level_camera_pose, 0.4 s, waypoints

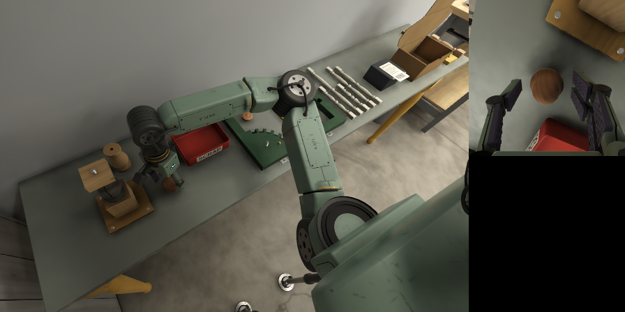R -148 640 298, 5 100 -5, -86 6 50, 73. Base. Camera 690, 7 85 53, 100 -8 0
R463660325505600495414506550073 B500500500

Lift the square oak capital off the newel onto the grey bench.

R447631320474592470428503570082
